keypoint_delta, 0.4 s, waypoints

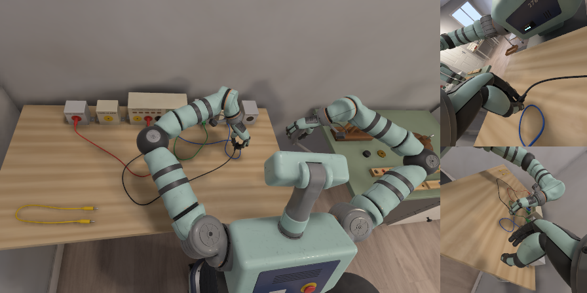R 423 691 556, 0 100 0, -100 0 9, 26, tips 13 20 104, 18 59 105, 4 59 105. L 212 764 538, 0 100 -2, -86 1 50, 6, tips 13 -29 104, 16 -48 105, 2 -47 105. Base. Camera 1653, 16 81 56, 98 -19 0

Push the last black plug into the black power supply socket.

R499500500505499500496499500t500499500i500501500m500501500 L566513576503501493498501516t500477490i500515493m501507497 B500500500
